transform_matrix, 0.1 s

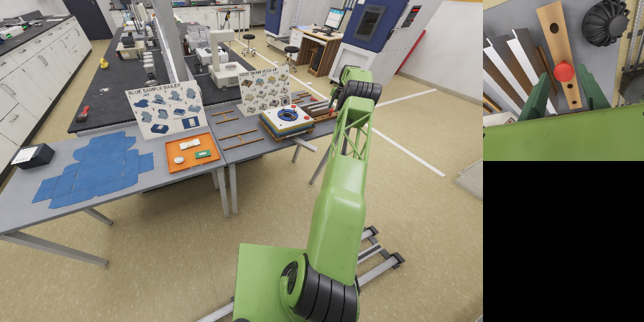R 1117 -356 78, 0 0 -100, -89 -46 0, 50. Base. Head 5 49. Camera 18 202 704, 66 6 -75, 9 -100 0
matrix: 0.462 -0.887 -0.002 1.117 -0.887 -0.462 -0.001 -0.356 0.000 0.003 -1.000 0.078; gripper: 0.050
base: 0.000 0.000 0.000
head: 0.091 0.850

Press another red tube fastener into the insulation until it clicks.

matrix: 0.462 -0.887 -0.001 1.117 -0.887 -0.462 -0.002 -0.356 0.001 0.002 -1.000 0.068
